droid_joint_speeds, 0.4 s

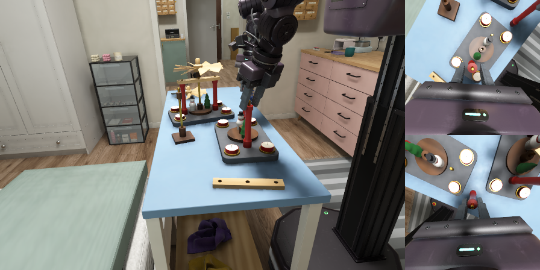R joints 90 56 -109 132 -67 -21 131, 380 -168 953, 15 9 -98, 51 -86 0, 23. L joints 99 44 -114 125 -51 -12 105, 429 68 979, 17 -30 -94, -86 -50 0, 35. Torso joints 817. Base. Camera 595 684 1193, -5 -90 -44, -100 7 -4

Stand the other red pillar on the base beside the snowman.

[0.21, -0.39, 0.27, -0.08, -0.27, 0.38, 0.24, 0.87, 0.24, 0.17, 0.08, 0.13, -0.27, 0.14, 0.44, 0.62, 0.003, 0.000, 0.000, 0.000]
